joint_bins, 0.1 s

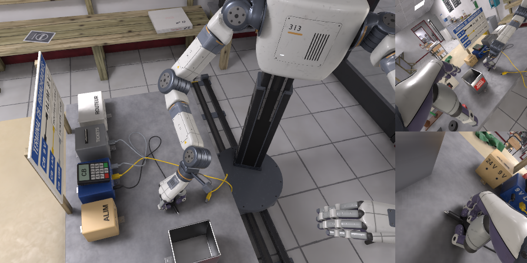R joints 15 36 -35 92 1 -76 87, 533 -329 816, 6 5 -100, 65 -76 0, 10, tips 18 29 106, 18 64 107, 6 44 74, -10 40 66, -21 39 59. L joints 74 20 -46 49 107 -90 -62, 652 93 1179, -11 -33 -94, -2 94 -33, 96, tips 15 12 123, 21 -106 124, 4 -106 125, -13 -107 122, -28 -104 102. Torso joints 818. Base. Camera 956 -214 1774, -63 -7 -77, -18 98 6

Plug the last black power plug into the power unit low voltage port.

128 128 128 128 128 128 128 28 128 128 128 128 128 128 128 128 128 128 128 128 128 128 128 128 128 128 128 128 128 128 255 128 128 128 128 128 128 128 128 128 128 128 128 128 128 128 128 128 128 128
